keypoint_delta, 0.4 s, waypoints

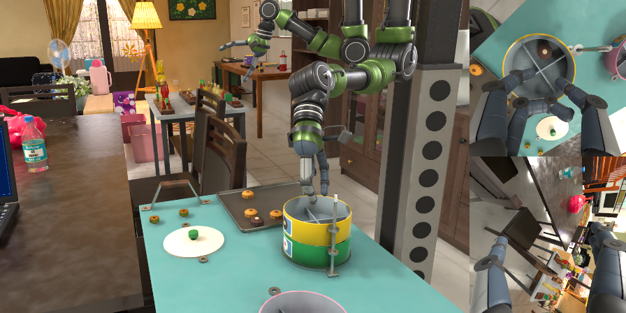R -5 142 1594, -79 59 15, -58 -80 11, 126, tips 0 -75 146, 12 74 147, -12 74 147. L 158 339 772, 13 98 -11, -44 -5 -90, 6, tips 0 20 145, 12 -27 147, -12 22 97. Base. Camera 1288, -1 31 95, 100 3 0

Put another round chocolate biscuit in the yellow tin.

R499500501501501499501501499i500500500m500500500 L431505548462506527467503535t500500500i500500501m500500501 B500500500
